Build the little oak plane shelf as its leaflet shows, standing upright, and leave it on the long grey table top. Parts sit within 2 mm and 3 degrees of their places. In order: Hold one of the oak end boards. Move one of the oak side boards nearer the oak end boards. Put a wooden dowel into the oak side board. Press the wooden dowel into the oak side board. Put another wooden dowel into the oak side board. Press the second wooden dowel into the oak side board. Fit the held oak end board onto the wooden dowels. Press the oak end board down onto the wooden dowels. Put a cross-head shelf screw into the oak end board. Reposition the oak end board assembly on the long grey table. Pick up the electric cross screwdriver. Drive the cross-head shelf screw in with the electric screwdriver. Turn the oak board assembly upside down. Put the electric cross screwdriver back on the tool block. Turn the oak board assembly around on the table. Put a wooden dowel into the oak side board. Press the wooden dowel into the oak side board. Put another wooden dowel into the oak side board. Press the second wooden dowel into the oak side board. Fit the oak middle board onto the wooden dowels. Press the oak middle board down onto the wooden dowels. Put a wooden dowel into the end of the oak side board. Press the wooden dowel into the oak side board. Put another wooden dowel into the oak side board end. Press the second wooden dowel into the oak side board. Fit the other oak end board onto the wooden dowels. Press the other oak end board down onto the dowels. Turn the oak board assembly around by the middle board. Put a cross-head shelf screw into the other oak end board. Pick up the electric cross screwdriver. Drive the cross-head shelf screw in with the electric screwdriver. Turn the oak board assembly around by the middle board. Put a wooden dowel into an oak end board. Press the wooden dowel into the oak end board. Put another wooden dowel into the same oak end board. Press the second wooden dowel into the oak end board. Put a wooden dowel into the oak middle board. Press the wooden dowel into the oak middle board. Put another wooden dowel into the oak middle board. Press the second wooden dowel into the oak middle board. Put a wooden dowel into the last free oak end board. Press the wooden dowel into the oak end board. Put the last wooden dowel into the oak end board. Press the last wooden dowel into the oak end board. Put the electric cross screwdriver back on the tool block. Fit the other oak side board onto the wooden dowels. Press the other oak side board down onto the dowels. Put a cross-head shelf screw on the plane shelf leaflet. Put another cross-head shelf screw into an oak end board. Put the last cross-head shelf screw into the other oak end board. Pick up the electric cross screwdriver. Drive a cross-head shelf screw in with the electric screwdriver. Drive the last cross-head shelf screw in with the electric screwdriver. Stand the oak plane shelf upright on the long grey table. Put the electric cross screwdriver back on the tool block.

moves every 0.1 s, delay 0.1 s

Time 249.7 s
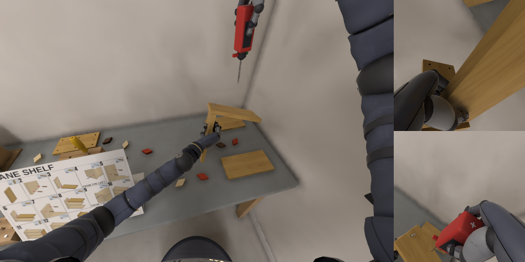C547 R535523370500600500470500595035t517525624i522575626m506575625r488567622l472571609e586528306 L514616364503491600400492502010t514468625i521444625m504441625r488440621l473439609e426625268 E500547

L498503492509502501500t503463483
L498503492508502500500
L498504492508502500500t503465484i497515493r500505498
L498502493507502500500
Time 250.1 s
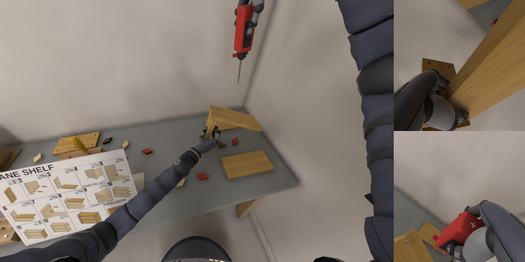C547 R535523370500600500470500595035t517525624i522575626m506575625r488567622l472571609e586528306 L514618361508478597401489505010t514468625i523444625m504441625r488440621l473439609e430630259 E500547

L499503494506502500500
L499503495506501500500
L498503495505501500500t505462482i500516493
L499500496503501500500
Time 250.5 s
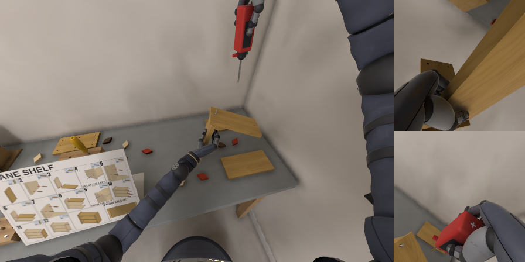C547 R535523370500600500470500595035t517525624i522575626m506575625r488567622l472571609e586528306 L513620358511469594401487507010t514468625i520443625m504441625r487440621l473440609e436632251 E500547

hold
hold
hold
hold
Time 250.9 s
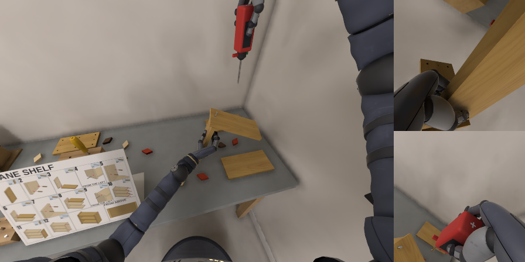C547 R535523370500600500470500595035t517525624i522575626m506575625r488567622l472571609e586528306 L513621357512467593401486508010t514468625i520443625m504441625r487440621l473440609e436633250 E500547

hold
L500497499
hold
hold
hold
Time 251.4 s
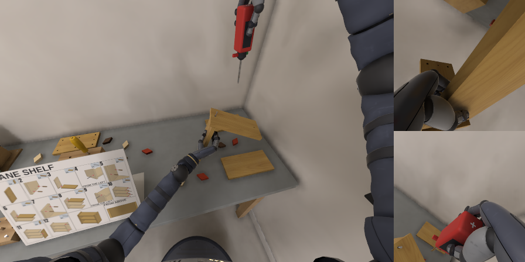C547 R535523370500600500470500595035t517525624i522575626m506575625r488567622l472571609e586528306 L513620357512467593401486508010t514467625i520443625m504441625r487440621l473440609e436633250 E500547

L500498499500500497500
L500498500500501496500
L500499500500501496500
L499499500500501496500
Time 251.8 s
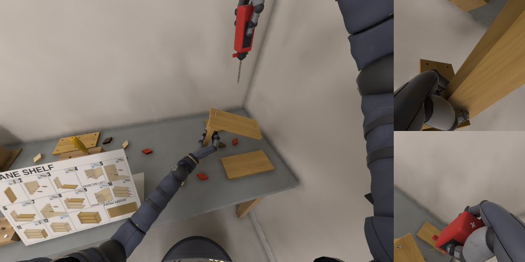C547 R535523370500600500470500595035t517525624i522575626m506575625r488567622l472571609e586528306 L513620358512466593401489508010t515467625i520443625m504441625r487440621l473440609e438633249 E500547

L500499500500501496500
L500499500500501496500
L499499500499501496500
L500499500499502496500t505462481i499517493l499502500
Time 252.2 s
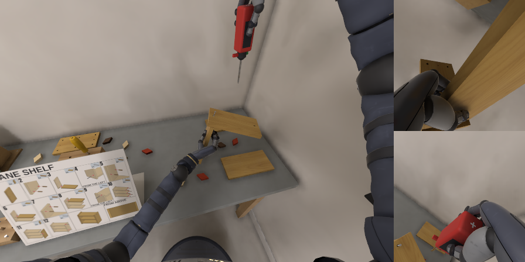C547 R535523370500600500470500595035t517525624i522575626m506575625r488567622l472571609e586528306 L513621358512466593401493510010t515467625i520443625m504441625r487440621l473440609e440633248 E500547

L500499501500501495500
L500499501500501495500
L500502500t505461481m501507497l500503500
L500504499
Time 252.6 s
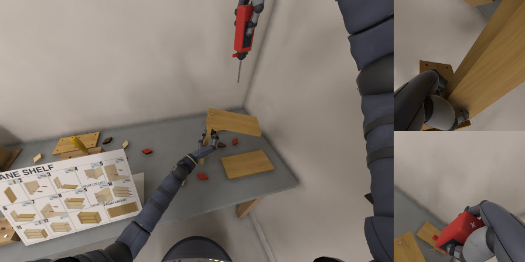C547 R535523370500600500470500595035t517525624i522575626m506575625r488567622l472571609e586528306 L513622358512467594401499512010t515467625i518442625m504441625r487440621l472440609e442634247 E500547

L500503499l500504499
hold
hold
hold
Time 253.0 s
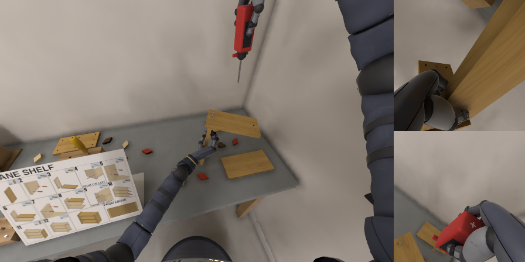C547 R535523370500600500470500595035t517525624i522575626m506575625r488567622l472571609e586528306 L513623358512466593401499512010t515467625i518442625m505441625r487440620l472442609e444634247 E500547

hold
hold
L499500499
L499500497499500499500
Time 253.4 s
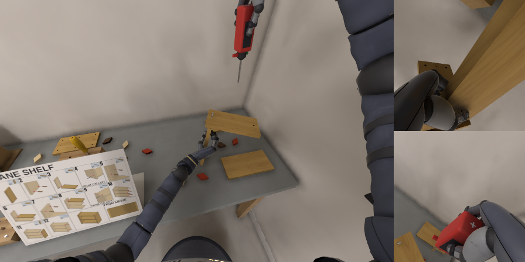C547 R535523370500600500470500595035t517525624i522575626m506575625r488567622l472571609e586528306 L513623358512466593401499512010t515467625i518442625m505441625r487440620l472442609e444634247 E500547

L498500496498500499500
L497500496497501499500
L497500496497501499500i502519493r501503499
L497500496497501499500
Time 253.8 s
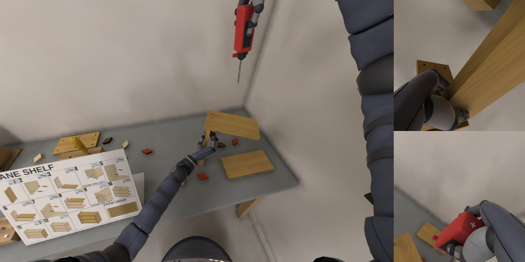C547 R535523370500600500470500595035t517525624i522575626m506575625r488567622l472571609e586528306 L512624357512469594401499513010t515467625i518442625m505441624r488441620l472442609e441634247 E500547

L497501495497501499500
L496501496497500500500t503463482i499517492m499506498r500502500
L496501496497500500500t502465484i498516493
L496501496497501499500t502466484m500505498
